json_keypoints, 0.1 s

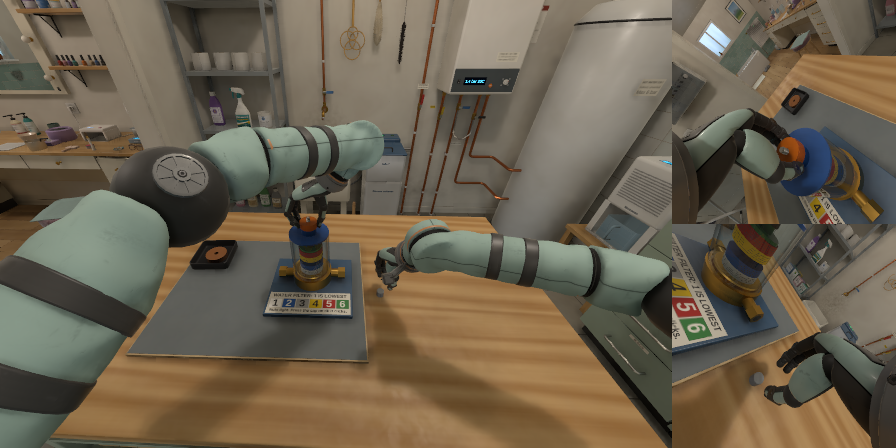R 562 -106 52, 0 0 -100, 94 34 0, 29, tips 13 18 104, 18 60 105, 3 61 105. L 599 72 190, 0 1 -100, -12 -99 -1, 29, tips 13 -18 104, 18 -60 105, 3 -59 105. Base. Head 1 28. Camera 149 0 504, 82 2 -58, 2 -100 0
{"right": {"points": [562.3, -106.3, 172.3, 539.0, -114.5, 52.3, 585.5, -97.5, 52.3], "thumb": [12.7, 18.5, 104.1], "index": [17.6, 60.0, 104.8], "middle": [3.2, 61.1, 105.0]}, "left": {"points": [598.6, 70.5, 309.6, 595.6, 47.5, 189.4, 601.6, 95.7, 189.8], "thumb": [13.2, -18.4, 104.1], "index": [17.9, -59.9, 105.1], "middle": [3.3, -59.4, 104.6]}, "base": [0.0, 0.0, 0.000], "head": [0.024, 0.495]}

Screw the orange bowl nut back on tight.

{"right": {"points": [561.7, -105.5, 172.7, 538.3, -113.9, 52.7, 585.0, -96.8, 52.8], "thumb": [12.8, 18.2, 104.2], "index": [17.6, 60.2, 104.9], "middle": [3.1, 60.4, 104.7]}, "left": {"points": [598.5, 71.4, 309.9, 589.1, 58.1, 189.8, 606.5, 87.2, 190.0], "thumb": [15.2, -47.8, 93.6], "index": [17.1, -39.3, 98.6], "middle": [4.1, -48.9, 101.1]}, "base": [0.0, -0.1, 0.000]}
